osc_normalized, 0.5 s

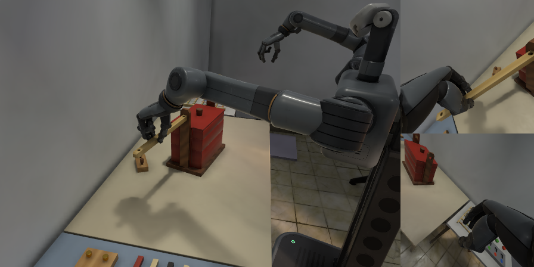R 481 -420 305, -1 0 -100, 88 48 -1, 30, tips 16 23 123, 26 70 124, 6 70 124, -13 40 66. L 563 440 229, 2 -4 -100, -100 -5 -2, 11, tips 16 -33 123, 25 -60 125, 6 -61 124, -14 -43 56. Base. Camera 114 1053 636, 40 -79 -46, -89 -46 4

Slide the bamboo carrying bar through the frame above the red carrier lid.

[0.000, 0.000, 0.000, 0.000, 0.000, 0.000, 0.38, 0.000, 0.000, 0.000, 0.000, 0.000, 0.000, 0.000, 0.000, 0.000, 0.000, 0.000, 0.000, 0.019, -0.441, -0.003, 0.000, 0.000, 0.000, 1.00, 0.000, 0.000, 0.000, 0.000, 0.000, 0.000, 0.000, 0.000, 0.000, 0.000, 0.000, 0.000, 0.000, 0.000, 0.000]
